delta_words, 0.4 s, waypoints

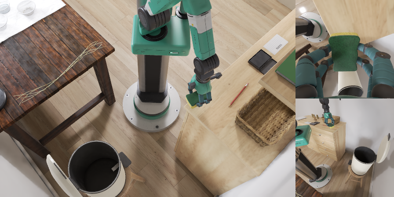R 229 1106 550, 4 100 -7, 40 -8 -91, 47, tips 18 -32 147, 18 31 147, -18 32 147, -18 -32 147. Camera 2080, 0 90 44, 100 0 0

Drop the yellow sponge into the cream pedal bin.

R left 96 down 1 near 41 tipnear 4 cw 14 tipright 1 close 15t500504499i500496499m500494499r500506499
